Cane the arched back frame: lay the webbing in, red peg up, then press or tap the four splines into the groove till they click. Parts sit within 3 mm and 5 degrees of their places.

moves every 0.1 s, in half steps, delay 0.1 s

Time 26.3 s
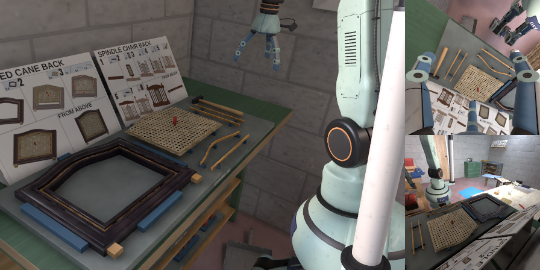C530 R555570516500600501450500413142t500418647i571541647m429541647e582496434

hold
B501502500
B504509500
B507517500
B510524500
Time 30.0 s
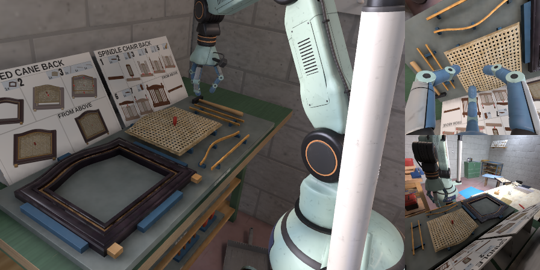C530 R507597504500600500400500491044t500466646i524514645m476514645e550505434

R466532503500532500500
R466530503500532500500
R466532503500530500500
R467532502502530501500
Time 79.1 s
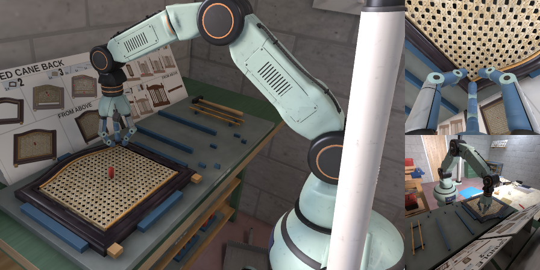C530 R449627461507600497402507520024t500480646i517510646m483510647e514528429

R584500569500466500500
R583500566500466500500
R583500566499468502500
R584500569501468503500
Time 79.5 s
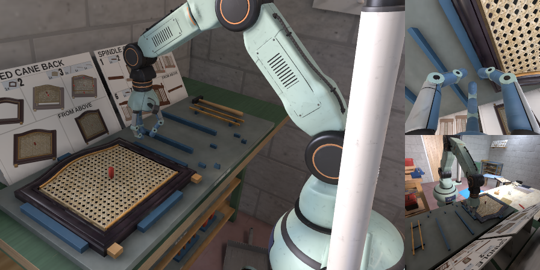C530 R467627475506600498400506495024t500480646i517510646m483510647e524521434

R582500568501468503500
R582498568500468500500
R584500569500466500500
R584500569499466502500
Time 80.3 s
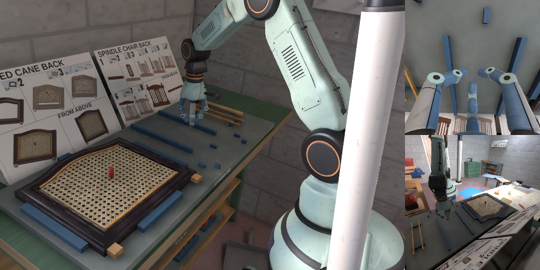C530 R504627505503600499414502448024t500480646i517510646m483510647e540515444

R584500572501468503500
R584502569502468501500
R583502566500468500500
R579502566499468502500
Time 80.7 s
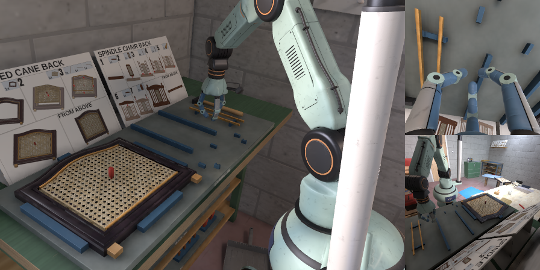C530 R523627520501600499429501429024t500480646i517510646m483510647e547517451

R570502557501470503500
R554502544502476501500
R536502529502486501500
R519502515500492500500
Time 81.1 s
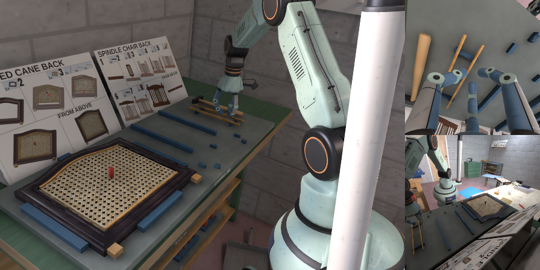C530 R536627531500600499445499417024t500480646i517510646m483510646e553520458

R505500506
R502500501501500498500
hold
hold
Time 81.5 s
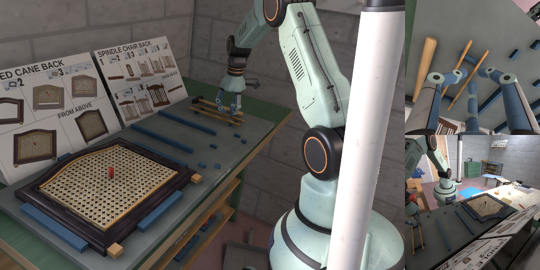C530 R538627532500600500447500415024t500480646i517510646m483510646e554521460

hold
R488510499
R478520500
R478528500
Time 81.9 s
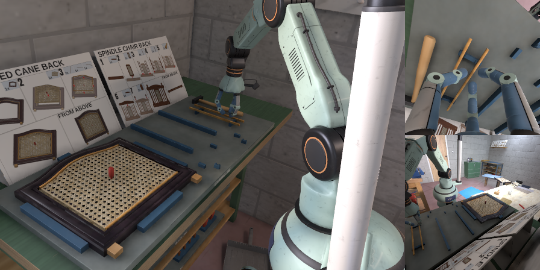C530 R537629532500600500446500416024t500480646i517510646m483510646e554521460

R483532500
R493530500
R498524499
R500512500
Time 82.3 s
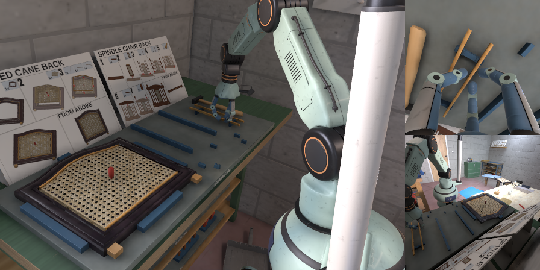C530 R534635532501600500446500416024t500480646i517510646m483510646e552524462

R500504500
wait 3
Rt500504500i496497500m504498500
hold
Rt500504500m504498500
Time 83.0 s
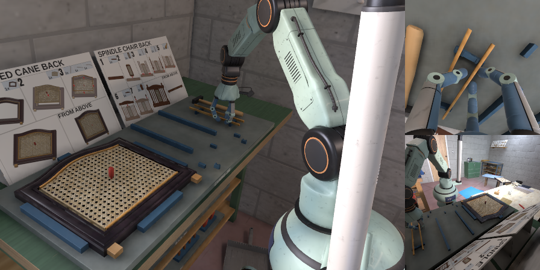C530 R534636532500600500446500416022t500481646i517510646m483510647e551525463

Rt500504500i496498500m504497500
Rt500504500i496498500m504497500
Rt500504500i496498500m504497500
Rt500501500i496497500m505497500
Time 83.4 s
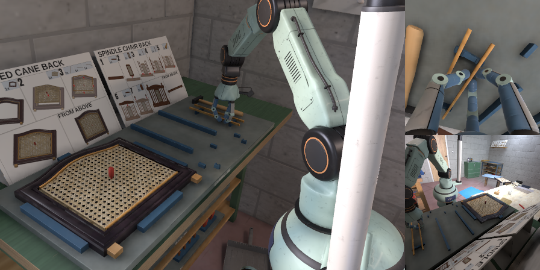C530 R534636532500600500446500416011t500486646i512507647m488507647e551525463

Rt500499500i495497500m505497500
Rm506496499
Ri495496499m505497499
Rt500504498i496497497m504497497
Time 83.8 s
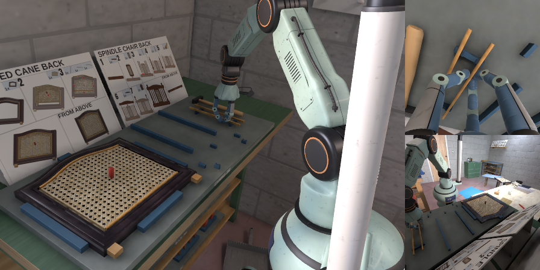C530 R534636532500600500446500416006t500485647i508505647m492505648e551525463

Rt500508497i493495495m508495495
Rt500509496i490494493m510494493
hold
R500496500
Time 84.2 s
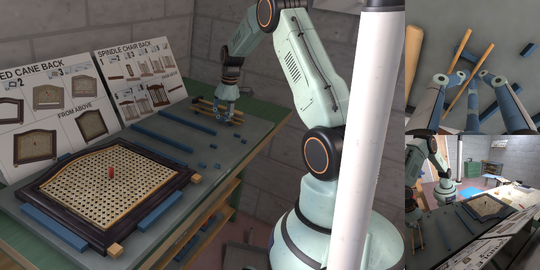C530 R534636532500600500446500416003t500487646i506504646m494504647e551525463

R500488500
R500478500
R500470500
R500470500
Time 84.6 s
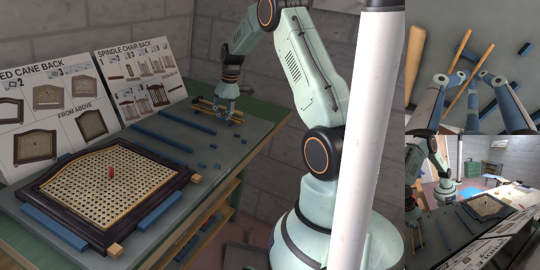C530 R534633532500600500446500416002t500487646i506504646m494504647e552524462

R500478500
R499488502
hold
R500500500
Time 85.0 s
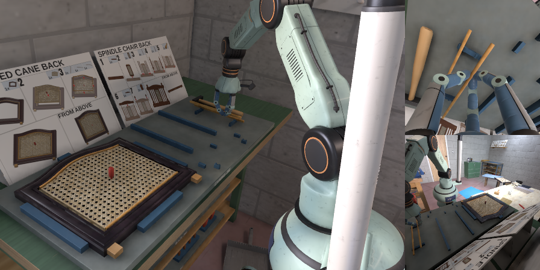C530 R534629532500600500446500416002t500487646i506504646m494504647e552522460

hold
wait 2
R493496488
R485492473
R471488451501500498500
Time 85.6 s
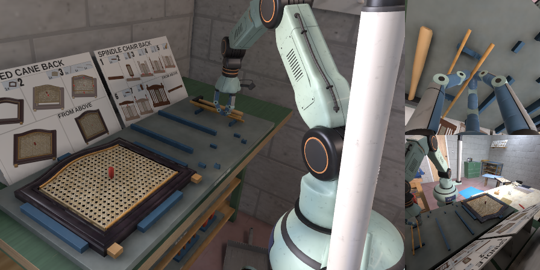C530 R533628531500600500446500416002t500487646i506504646m494504647e552521459

R459486433
R452486418499500497500
R449490412
R447496408499500497500
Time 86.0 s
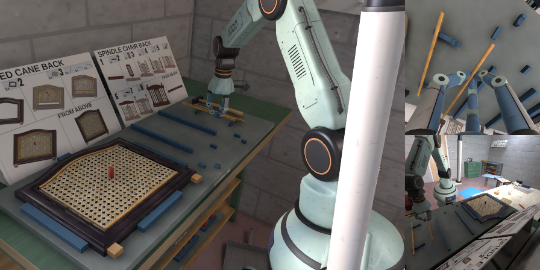C530 R525626518502600501446501416002t500487646i506504646m494504647e549515450

R447498411498500496500
R446500410498500496500
R447500411499500497500
R447500411499500497500
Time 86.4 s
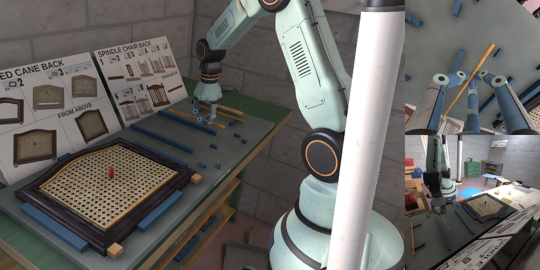C530 R513625498504600500446503416002t500487646i506504646m494504647e545509439

R447500411
R447500411498500499500
R446500410499500497500
R446500410498500496500
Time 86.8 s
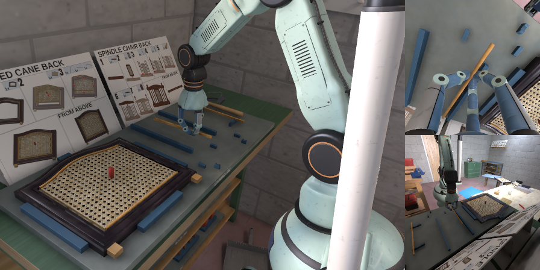C530 R501625479506600501446504416002t500487646i506504646m494504647e543507430

R447502411
R447504411498500499500
R449506415499500497500
R454506422
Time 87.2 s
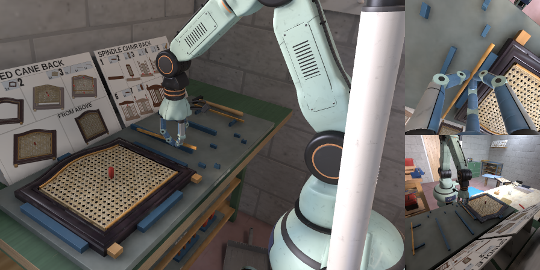C530 R489626459508600501446505416002t500487646i506504646m494504647e539506423

R462506438498500499500
R473506458
R484504474
R492502487
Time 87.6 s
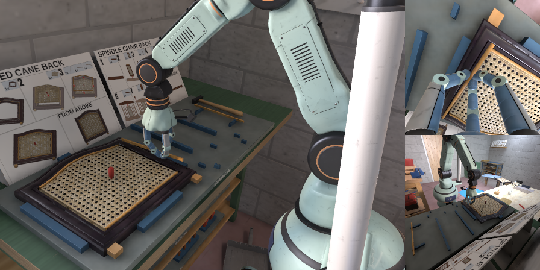C530 R481627445510599501447506416002t500487646i506504646m494504647e534507419

hold
hold
hold
hold
R498508503498498499500
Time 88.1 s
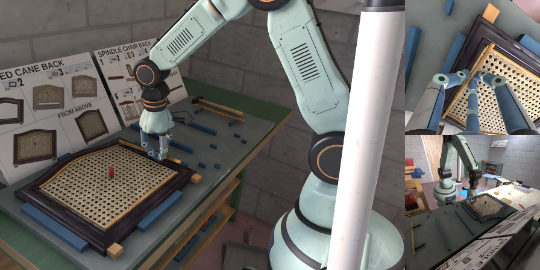C530 R480627444510600500446505416002t500487646i506504646m494504647e534508419

R497516505
R497522505498500499500
R498520503
R498512503t500508496
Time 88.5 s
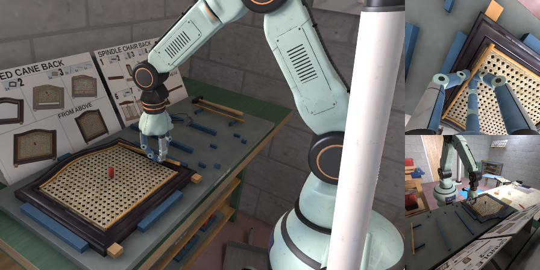C530 R479630444511599499447505415002t500487646i506504646m494504647e532509420

R496504502
hold
hold
R499500502m509494494
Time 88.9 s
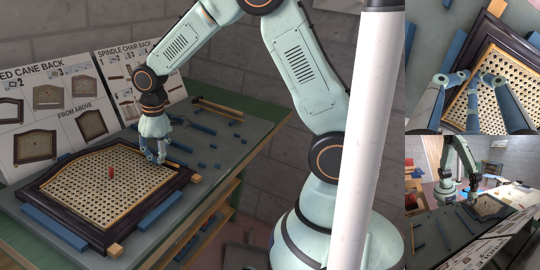C530 R478632445511599499447505415002t500487646i506504646m494504646e530510421

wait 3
Rt500507497i493495495m507495495
Rt500502499i500499498m500499498
Rt500496500i507504500m492504500
Rt500494500i510505500m489505500
Rt500494500i510505501m489505501
